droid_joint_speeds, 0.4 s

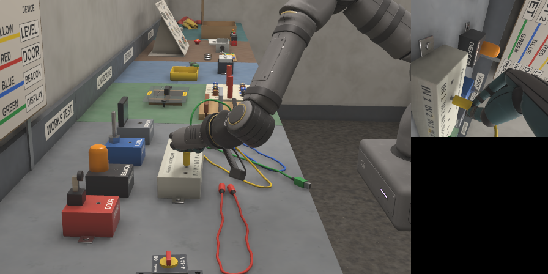R joints 9 47 35 107 68 -79 -106, 539 -9 947, 5 -86 -51, 100 1 8, 0, tips 12 32 104, 14 46 105, 6 38 53. Torso joints 588. Base. Camera 474 1023 1290, 3 -96 -29, -100 -3 1

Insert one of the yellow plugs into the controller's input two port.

[0.04, 0.04, 0.05, 0.00, -0.03, -0.03, 0.00, 1.00, 0.000, 0.000, 0.000, 0.000, 0.000, 0.000, 0.000, 0.000, 0.000, 0.001, 0.000, 0.000, 0.000]
